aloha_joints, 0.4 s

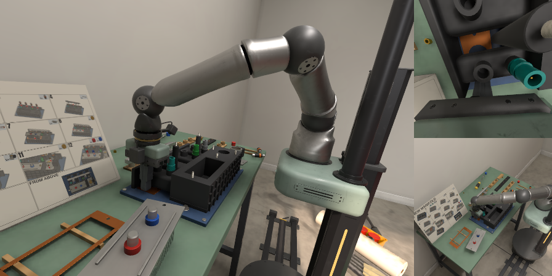R joints -77 62 -51 81 51 62 112, 453 447 30, 0 0 -100, -99 10 0, 0. Torso joints 544. Base. Camera 136 852 311, 35 -90 -26, -91 -39 12
[-1.341, 1.074, -0.888, 1.422, 0.886, 1.077, 1.953, 0.00, 0.544, 0.000, 0.000, 0.000]

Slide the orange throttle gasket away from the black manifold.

[-1.334, 1.093, -0.879, 1.398, 0.889, 1.075, 1.966, 0.00, 0.544, 0.000, 0.000, 0.000]
